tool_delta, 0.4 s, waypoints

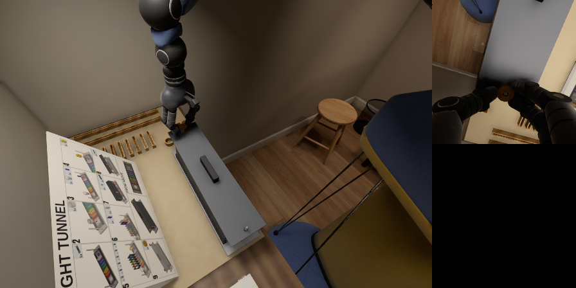R -112 510 492, -1 100 0, -72 0 -69, 17, tips 0 -21 176, 15 20 178, -15 18 178. Base. Camera 663, 1 78 62, 100 -1 0

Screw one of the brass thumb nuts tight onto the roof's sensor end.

R503500499500500588485t500513495i500489496m500490496 B500500500
